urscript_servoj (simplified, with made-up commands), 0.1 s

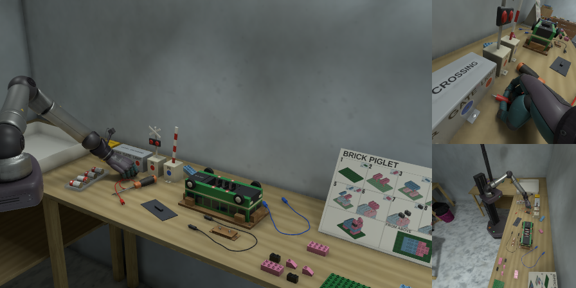R joints -75 77 -38 82 -18 22 141, 533 367 -3, 32 28 -90, 66 -75 0, 0, tips 18 35 106, 18 57 107, 7 44 64, -10 41 57, -22 41 52. Torso joints 761. Base. Camera 80 -1593 943, 37 85 -37, 92 -40 0
servoj([-1.3175, 1.3497, -0.6665, 1.4257, -0.3178, 0.3772, 2.4603])
rq_move(254)
set_thumb([0.018, 0.035, 0.106])
set_index([0.018, 0.057, 0.107])
set_middle([0.007, 0.044, 0.064])
set_ring([-0.010, 0.041, 0.057])
set_little([-0.022, 0.041, 0.052])
set_torso([0.761])
set_base([0.000, 0.000, 0.0000])

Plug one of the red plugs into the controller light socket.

servoj([-1.3151, 1.3111, -0.6588, 1.4464, -0.3146, 0.3968, 2.4449])
rq_move(255)
set_thumb([0.021, 0.056, 0.092])
set_index([0.023, 0.036, 0.092])
set_middle([0.007, 0.045, 0.063])
set_little([-0.021, 0.041, 0.052])
